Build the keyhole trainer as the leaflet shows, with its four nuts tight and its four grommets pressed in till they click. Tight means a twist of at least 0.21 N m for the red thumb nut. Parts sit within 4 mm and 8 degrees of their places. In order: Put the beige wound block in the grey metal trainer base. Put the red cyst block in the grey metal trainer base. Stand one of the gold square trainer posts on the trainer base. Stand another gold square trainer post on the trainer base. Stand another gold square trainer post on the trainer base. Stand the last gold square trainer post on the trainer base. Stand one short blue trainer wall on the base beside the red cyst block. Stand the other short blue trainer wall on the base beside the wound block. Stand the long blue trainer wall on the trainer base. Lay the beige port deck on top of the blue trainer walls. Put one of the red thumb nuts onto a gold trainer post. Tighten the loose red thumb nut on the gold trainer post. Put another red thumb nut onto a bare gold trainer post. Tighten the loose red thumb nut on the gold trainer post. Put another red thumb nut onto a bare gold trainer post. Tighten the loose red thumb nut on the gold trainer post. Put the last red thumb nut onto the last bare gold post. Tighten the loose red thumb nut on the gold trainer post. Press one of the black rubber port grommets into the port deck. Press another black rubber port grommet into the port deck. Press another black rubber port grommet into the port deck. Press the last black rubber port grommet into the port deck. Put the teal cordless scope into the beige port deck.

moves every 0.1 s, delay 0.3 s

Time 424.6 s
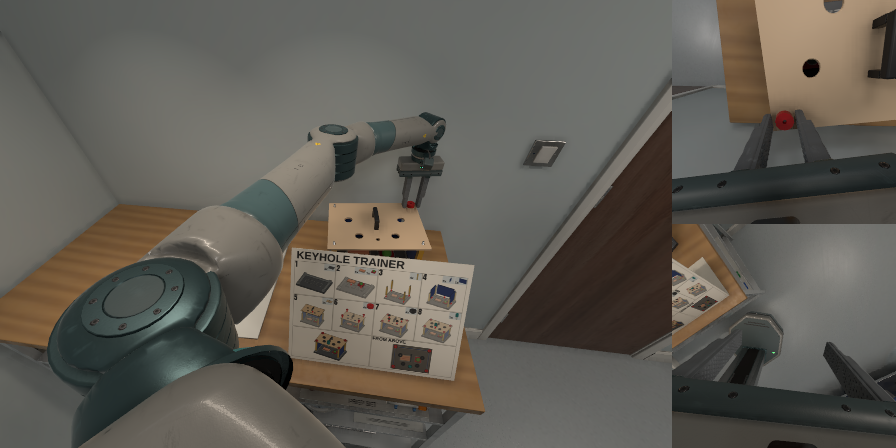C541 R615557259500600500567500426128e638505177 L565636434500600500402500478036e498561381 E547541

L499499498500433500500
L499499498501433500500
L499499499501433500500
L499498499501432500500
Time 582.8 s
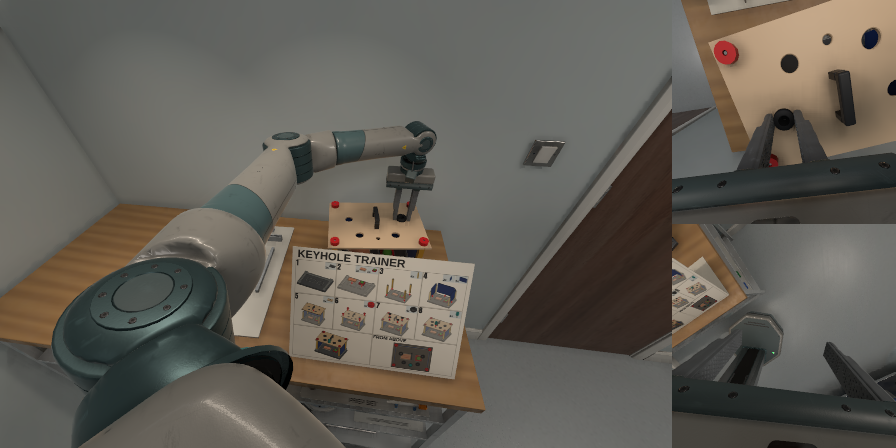C541 R616556259500600500567500426128e638504179 L554636418500600501401500515031e475567387 E547541

L499503500
L499499500
L499496500
hold
hold
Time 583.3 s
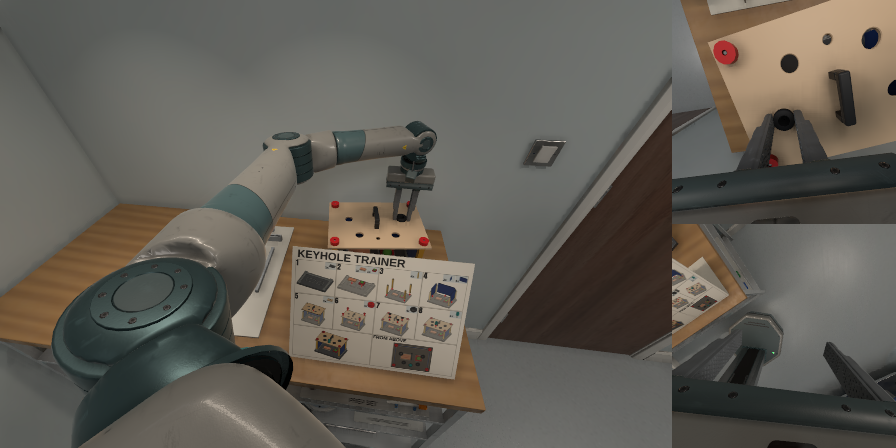C541 R616556259500600500567500426128e638504178 L554636417500600500401500515032e474566386 E547541

hold
L499495500500500500512
hold
hold
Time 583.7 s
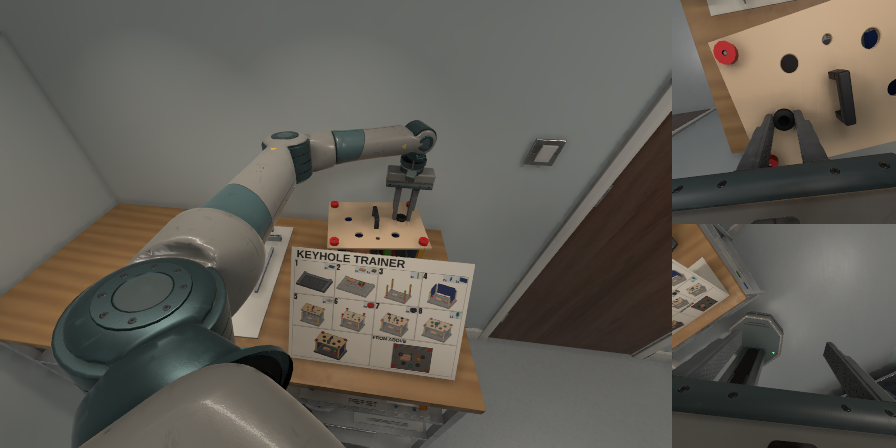C541 R616556259500600500567500426128e637504178 L553635416500600500401500515032e474566386 E547541

hold
hold
hold
L499489498
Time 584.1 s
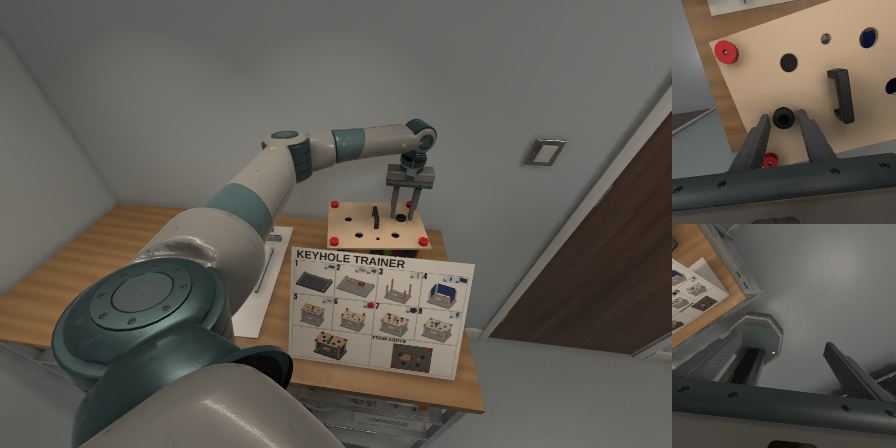C541 R616556259500600500567500426128e637504177 L553635417500600500401500515044e474566386 E547541

L496479497
L485468494
L472464491500499500500
L455469486500498500500
L441477483500497500500
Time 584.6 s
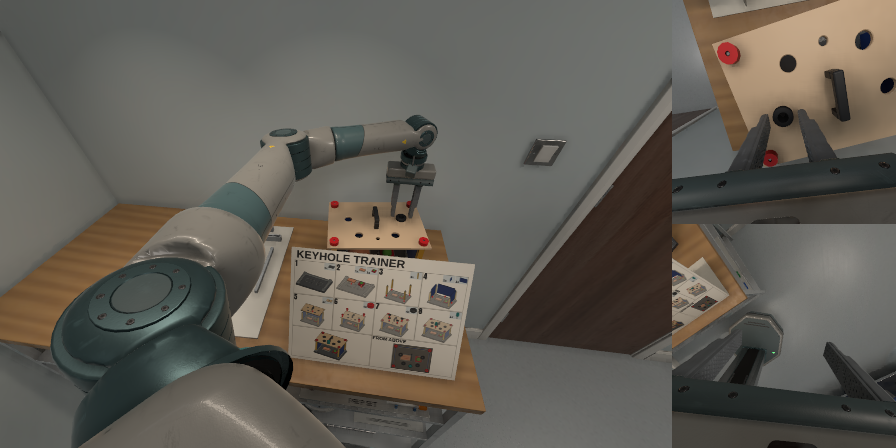C541 R616556259500600500567500426128e637504177 L552630416500600500401500515044e472564386 E547541

L432488480500496500500
L429496479500495500503
L428502478499495500500
L428506478499495500500e432496485
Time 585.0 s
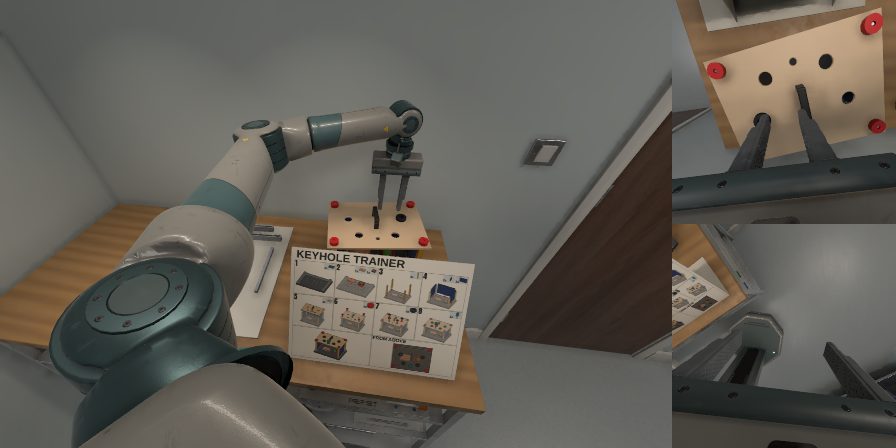C541 R616556259500600500567500426128e637504177 L536621412500600501401500512044e454560386 E547541

L428510477499495501500e432495481
L428512477499495501500
L428513477499495501500
L429514478499495500500
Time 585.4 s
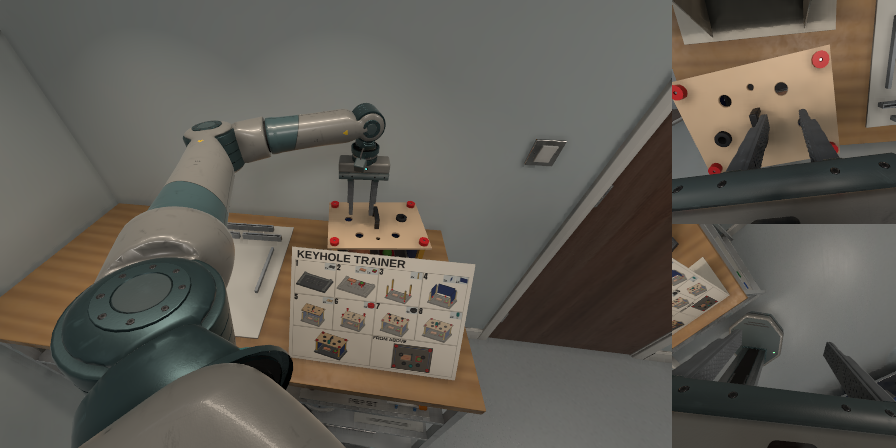C541 R616556259500600500567500426128e638504177 L514623406500600501400500507047e431559382 E547541

L429515478499495500500
L430515478499495500500
L430516478499495500500
L430517478500494500500
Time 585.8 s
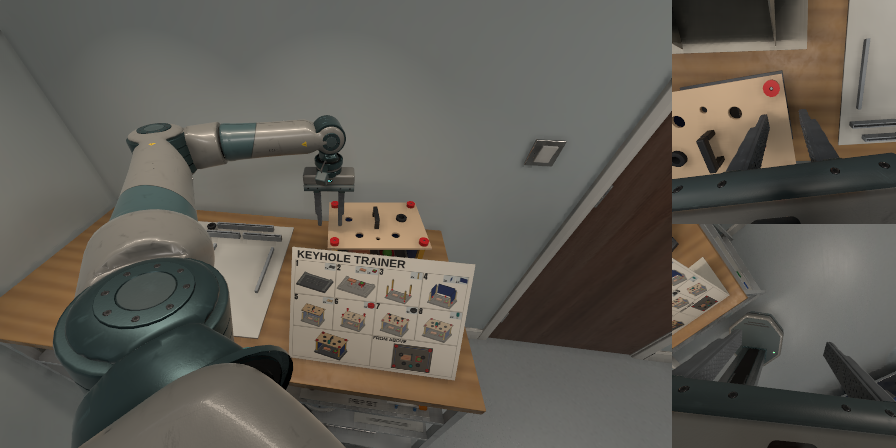C541 R616556259500600500567500426128e638504178 L491628399500600501400500501047e410557373 E547541

L431518479500494500500
L431518479500495501500
L431518479500495501500e458483455
L431518479500495501500e459483452
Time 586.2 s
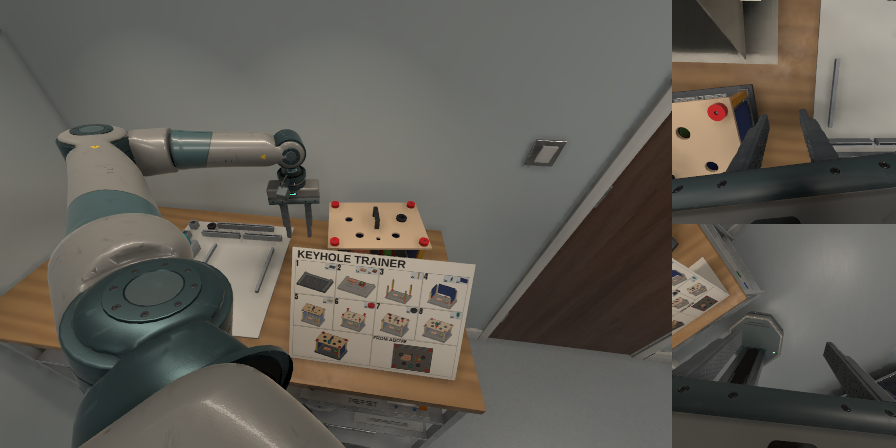C541 R616556259500600500567500426128e638504178 L469634393500600501400500495047e391552359 E547541

L431519478500495500500
L431520478499495500500
L431520478500495500500
L431520479500494500500e476483456
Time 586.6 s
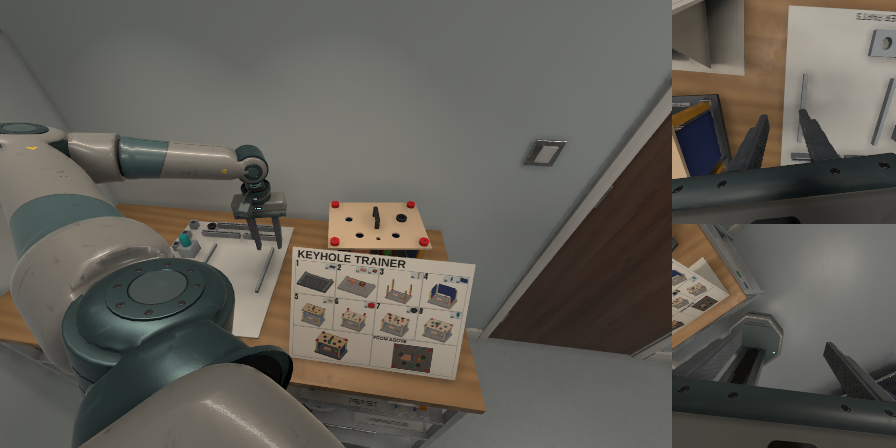C541 R616556259500600500567500426128e638504178 L447640387500600501401500489047e378546344 E547541

L431520479500494500500e477486455
L431520479500495500500e480488457
L431521479500495500500e483490460
L431521479500495501500e486491464
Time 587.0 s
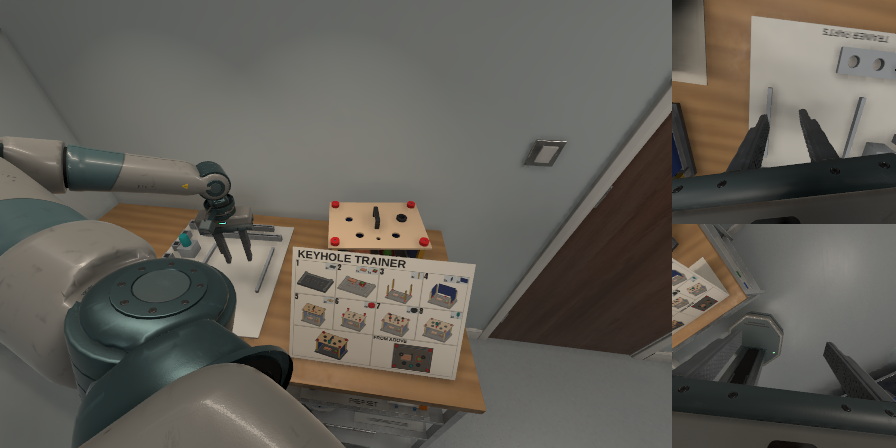C541 R616556259500600500567500426128e638504178 L425647381500600500401500483047e369541329 E547541

L431522479500495501500e488493467
L431522479500495501500e489496468
L431521479500496500500e490499469
L432521479501496500500e491502471
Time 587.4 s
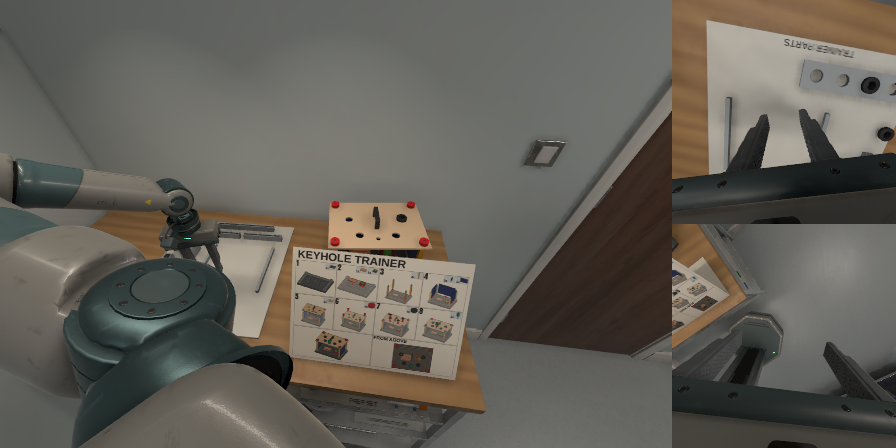C541 R616557259500600500567500426128e639504178 L403655375500600500402500478047e364538317 E547541

L434521479e492505474
L437520480e493509478
L447517483e495508484
L459513487500500501500e496509488
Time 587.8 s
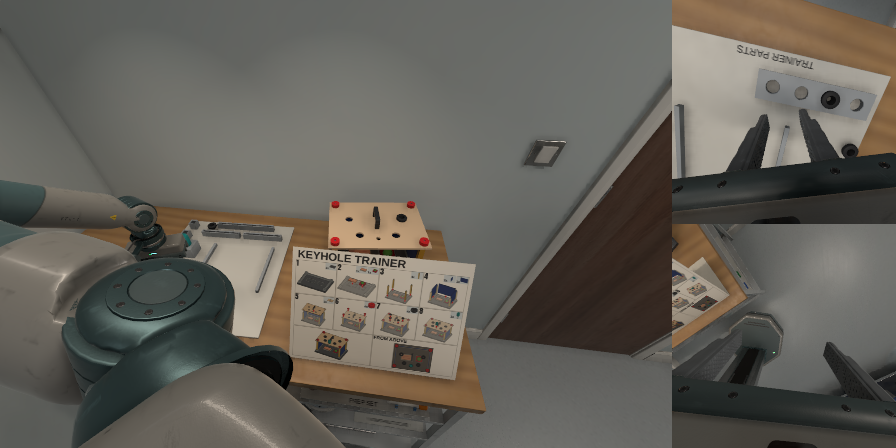C541 R616556259500600500567500426128e639504178 L381662369501600500403501474047e361538308 E547541

L474507491
hold
hold
hold
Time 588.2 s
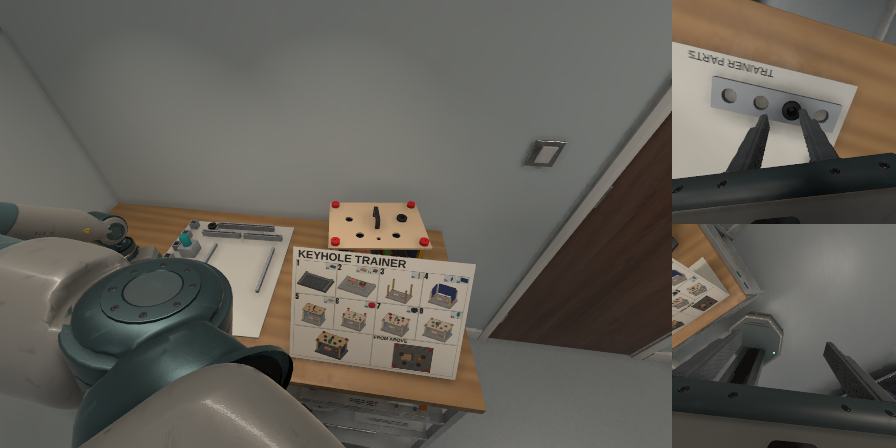C541 R616556259500600500567500426128e639504179 L367667365500600500404500473047e360541303 E547541

hold
L500499499
hold
hold
L501499500
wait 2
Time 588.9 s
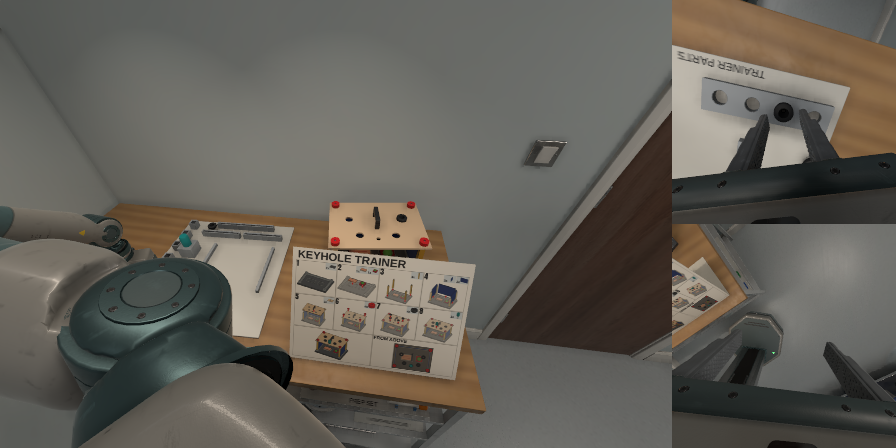C541 R616557259500600500567500426128e639504178 L365667364500600500404500473047e359541303 E547541

hold
hold
L500500496
L500502495
L500507495
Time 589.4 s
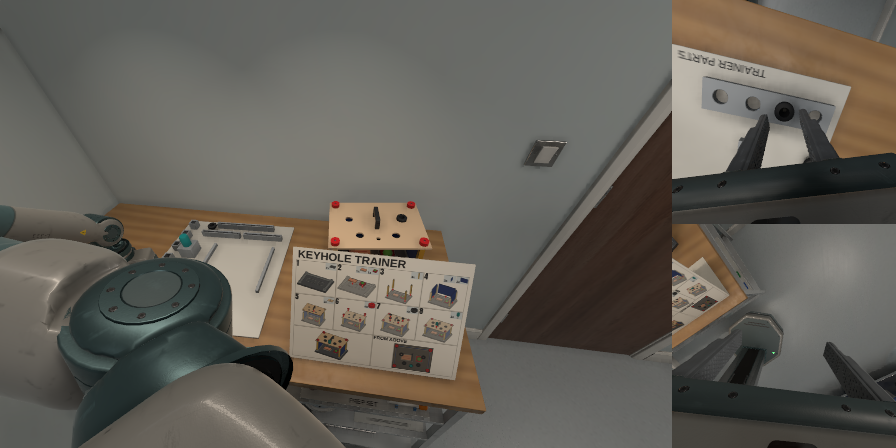C541 R616557259500600500567500426128e639504178 L366667365500600500404500473047e359541303 E547541

L500511496
L499514498
L499513498
L499509499500500500500
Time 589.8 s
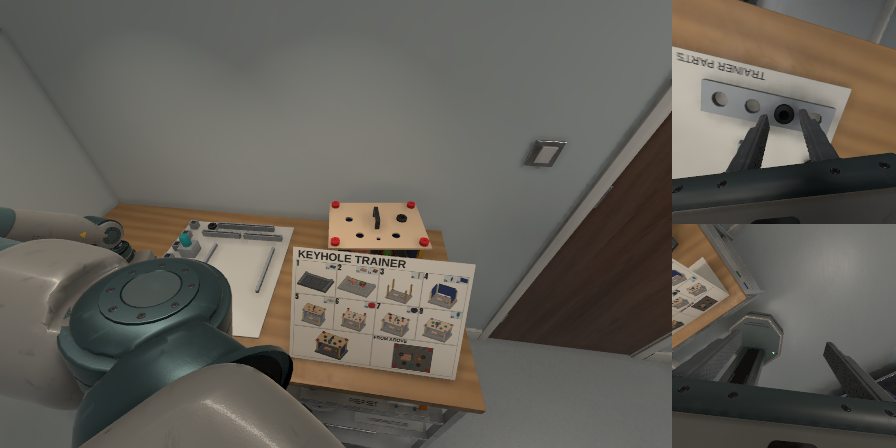C541 R616557259500600500567500426128e639504179 L366669364500600500404500473047e359542303 E547541

L500505498
L500502499
hold
hold
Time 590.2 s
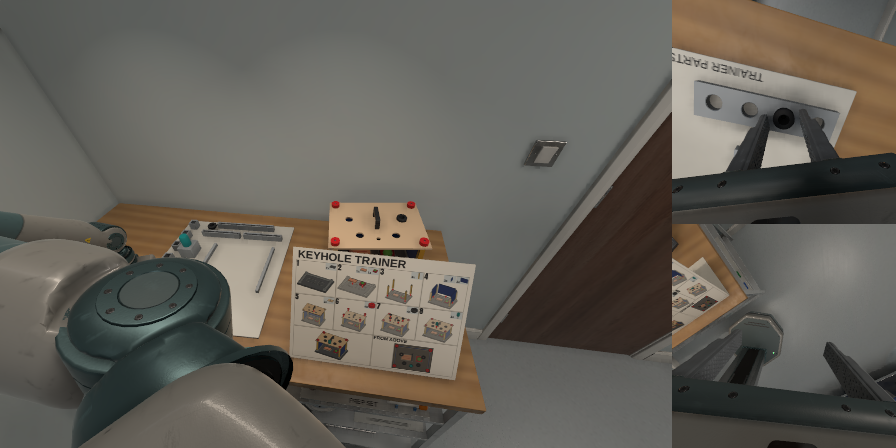C541 R616557259500600500567500426128e639504178 L366673363500600500404500473047e360544305 E547541

hold
L500499498500500500460
L500499498500500500460
L500499498500500500467
hold
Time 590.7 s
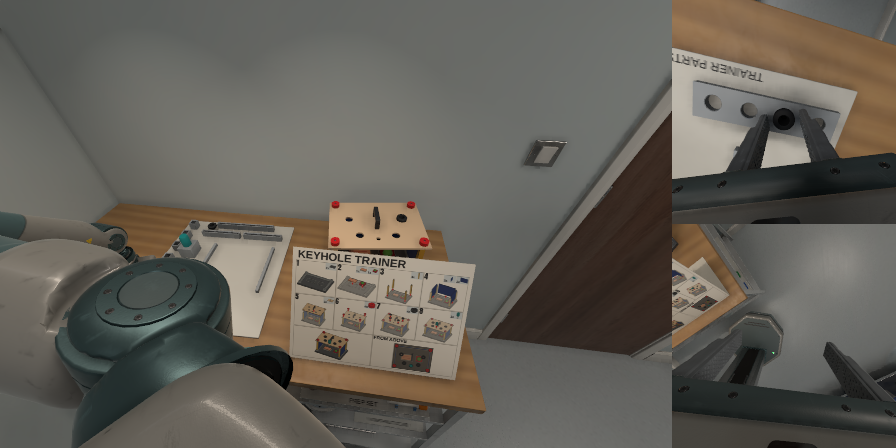C541 R616557259500600500567500426128e639504178 L366673364500600500404500473046e360544305 E547541

hold
hold
hold
L500490499
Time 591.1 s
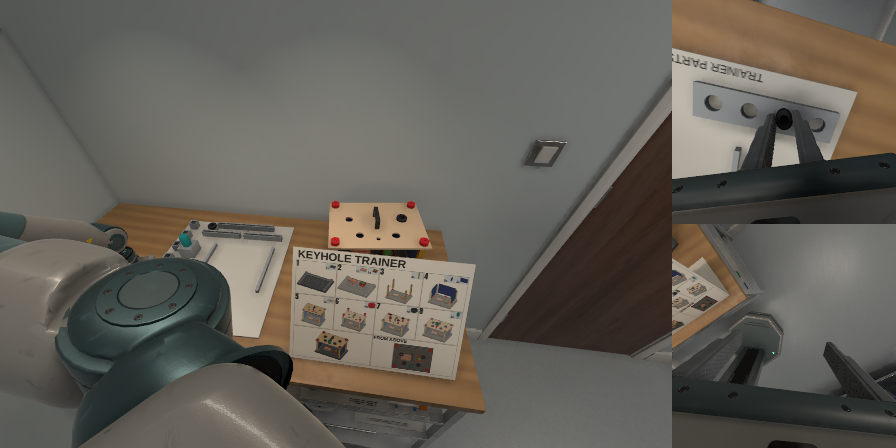C541 R616557259500600500567500426128e639504178 L366673363500600500404500473025e360544305 E547541

L502480500
L512470501e500484492
L526466503
L542465507500499500500
L554466509500498500500
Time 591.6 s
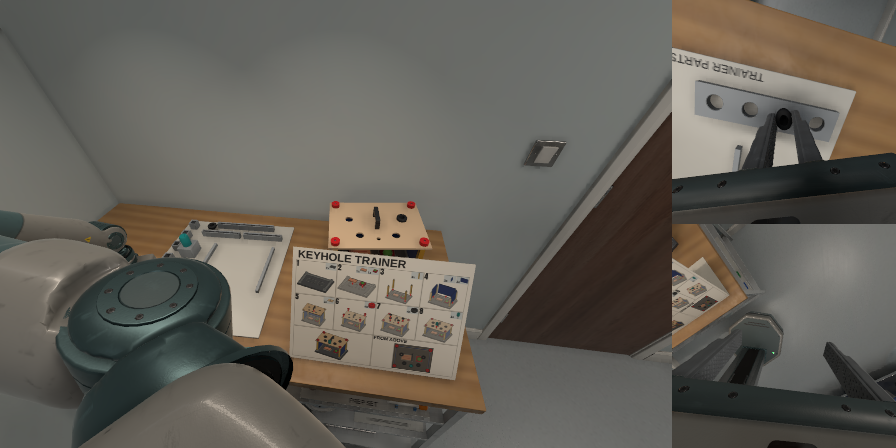C541 R616556259500600500567500426128e639504178 L366670364500600500404500473024e360541304 E547541

L561468511500497500500e506483514
L565469511500496499500e506490516
L566471511500496499500e507494520
L567472511500496499500e507497523
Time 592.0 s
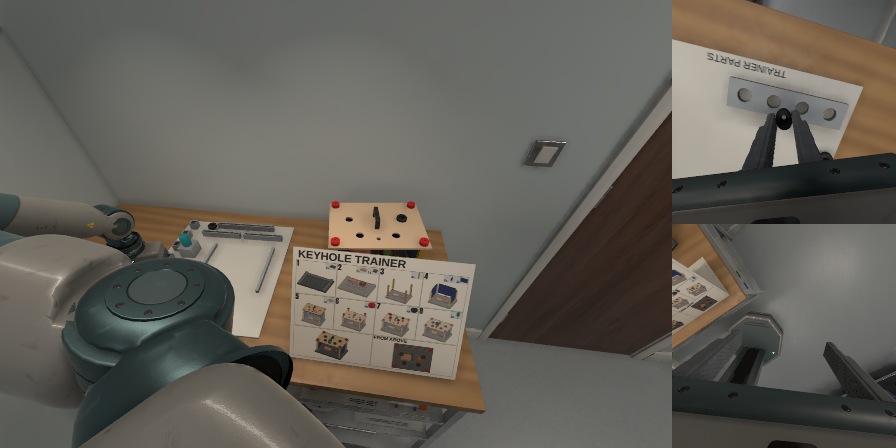C541 R616557259500600500567500426128e639504179 L379659366499600500404499472024e361535306 E547541

L567473511500496499500e509501528
L567474511500496500500e510504532
L568475512500496500500e511508535
L568476511500496500500
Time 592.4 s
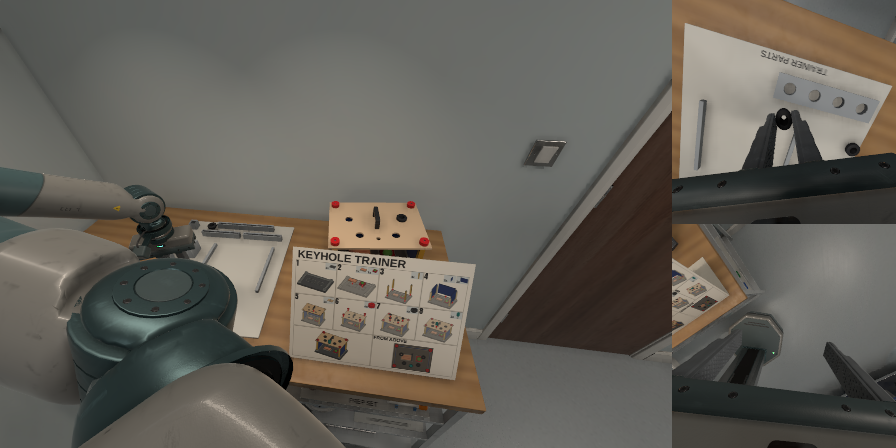C541 R616556259500600500567500426128e639504178 L400650370499600500405500468024e363533313 E547541

L568476511500496499500
L568476511500496499500
L569477511500496499500
L569477511500496499500e527523550
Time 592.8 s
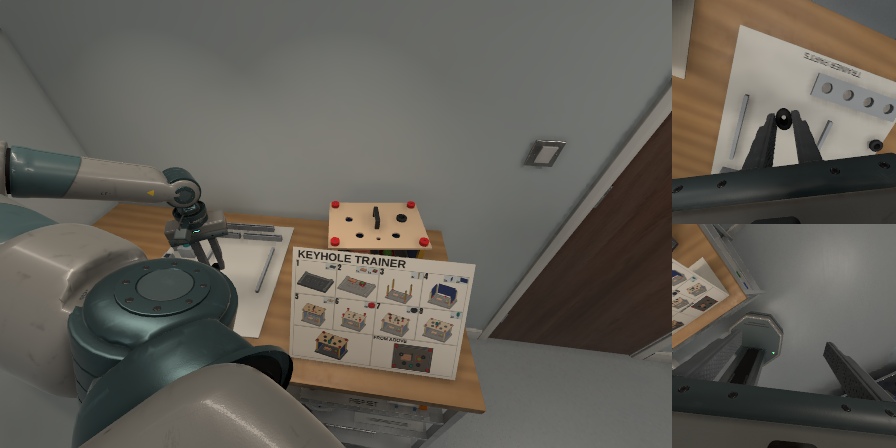C541 R616556259500600500567500426128e639504178 L422642374499600500407499463024e368536325 E547541

L569478512500496500500e530526552
L569478512500496500500
L570479512500496500500
L569479512500496500500
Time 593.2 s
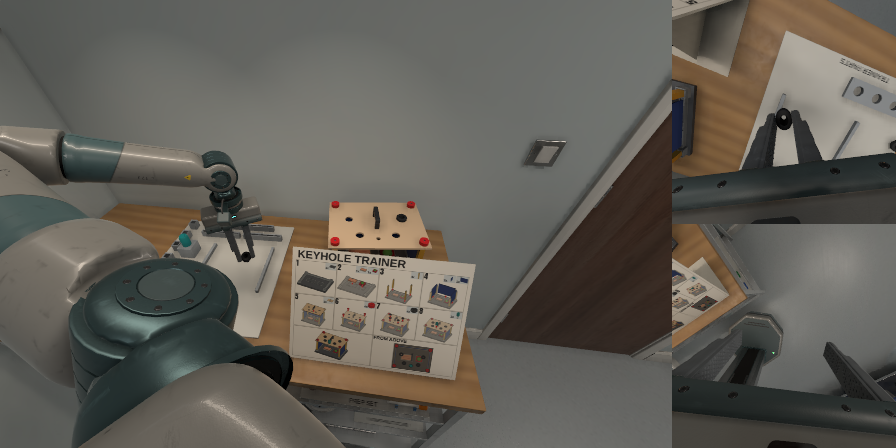C541 R616556259500600500567500426128e638504178 L444635378500600500409500459024e375542340 E547541

L569480512501496499500
L570480512501496499500
L570481511501496499500
L570482511500496500500
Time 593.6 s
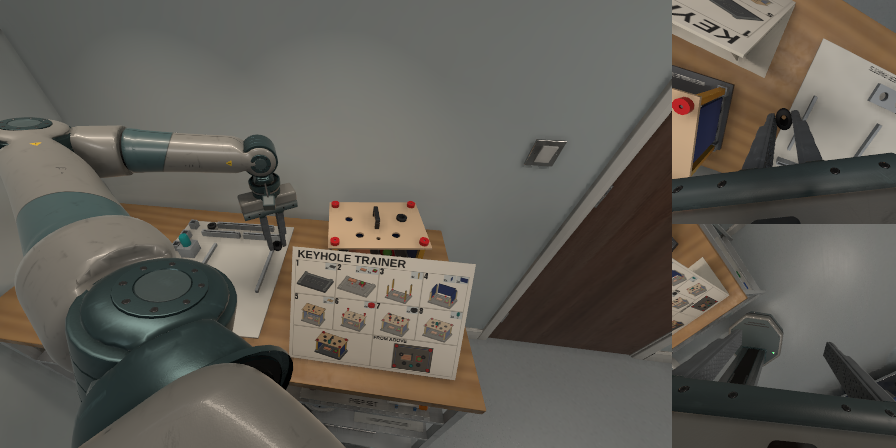C541 R616556259500600500567500426128e638504178 L466629382499600499411499455024e389550357 E547541

L570484511500496500500e567519543
L571485512500496500500e570516539
L571486512501496500500e572511535
L571488512501496500500
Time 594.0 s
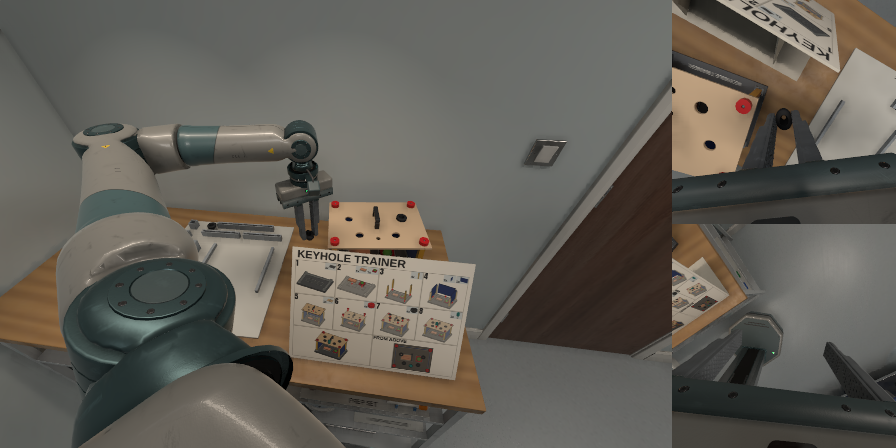C541 R616556259500600500567500426128e638504178 L488623386500600500413500451024e407558371 E547541

L571490512501496500500
L572493512501496499500
L572498512501496499500
L570504511
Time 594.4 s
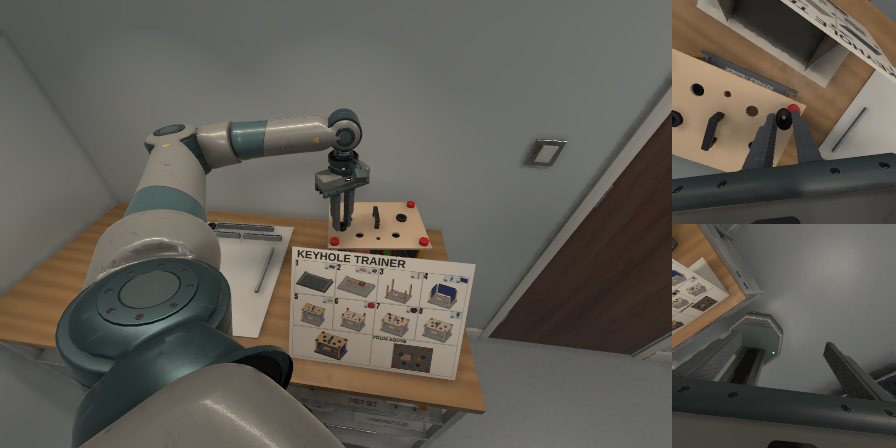C541 R616556259500600500567500426128e638504178 L510619391499600499415499447024e430561381 E547541

L564514511
L555524509501499500500
L539530506
L523530503
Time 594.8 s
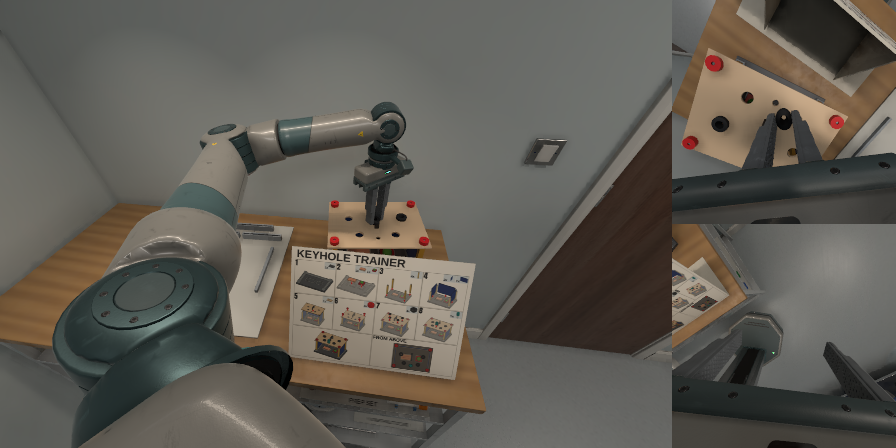C541 R616556259500600500567500426128e638504178 L533619395499600499417499444024e452563386 E547541

L510522501
L502512500
hold
hold
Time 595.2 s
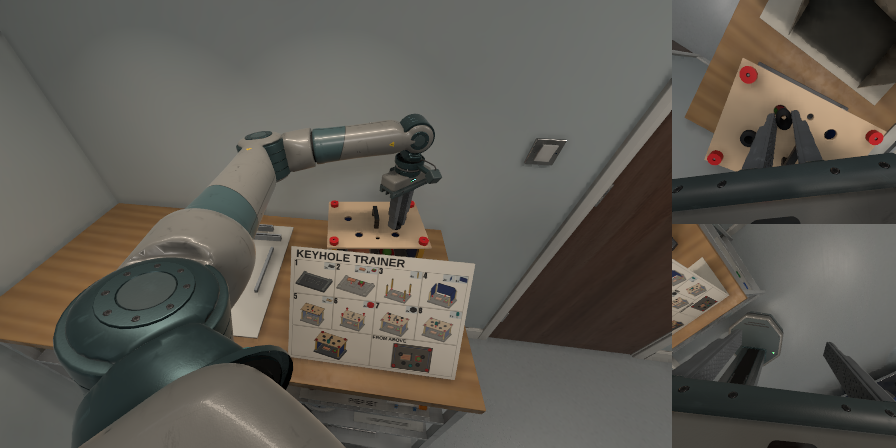C541 R616556259500600500567500426128e637504177 L545628397499600500418499443024e462568386 E547541

hold
hold
L499501500
L499502500500500499500
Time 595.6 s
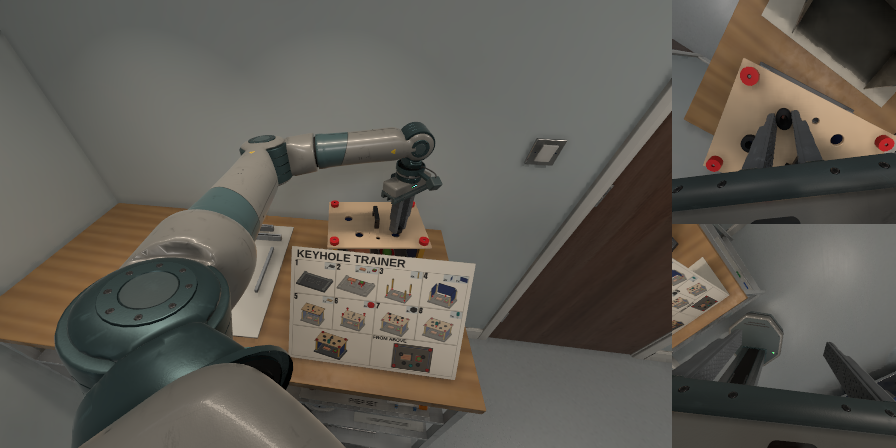C541 R616556259500600500567500426128e638504178 L546630397500600500418500443024e462568386 E547541

L499505500
L499507500
L499509499
L500509499
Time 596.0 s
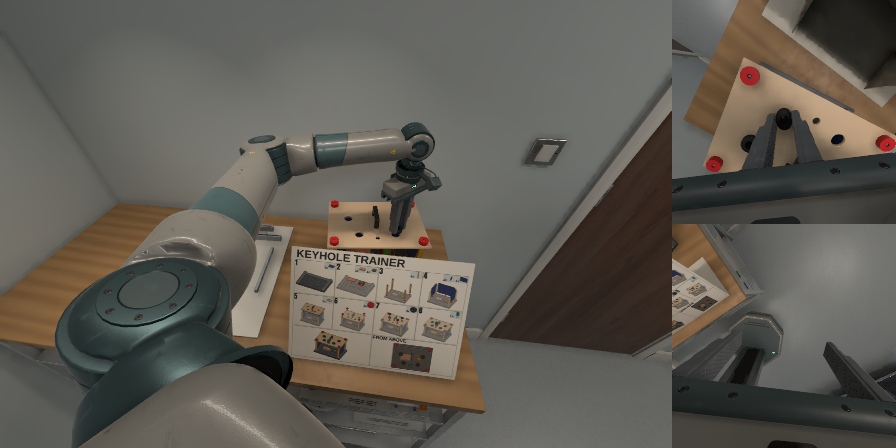C541 R616556259500600500567500426128e637504178 L546630397500600500418500443024e461569386 E547541

L500510499
L500510499
L499511499
L500512499
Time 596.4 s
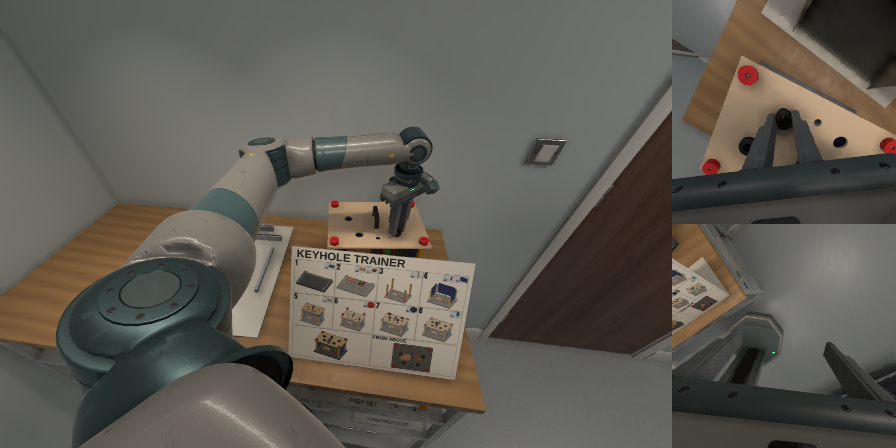C541 R616556259500600500567500426128e637504178 L546633398500600500418500443024e461570386 E547541

L499515499
L499516499
L500515499
hold
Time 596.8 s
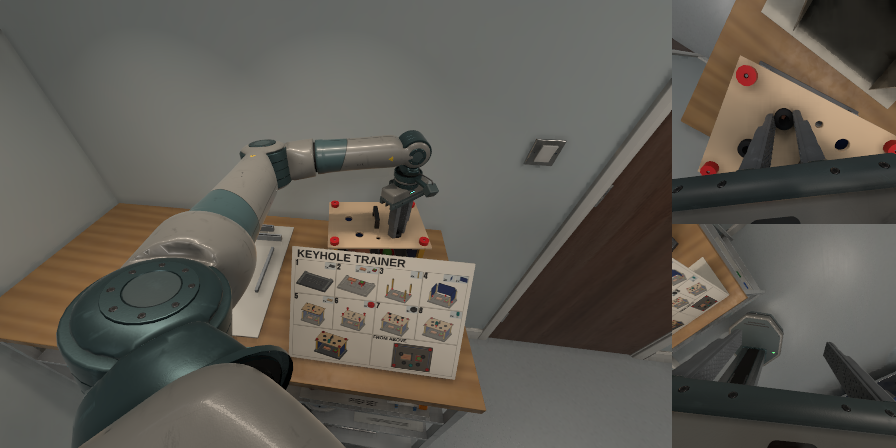C541 R616556259500600500567500426128e638504178 L546635398501600500418501443029e462571386 E547541

hold
hold
L500508499
L500504499
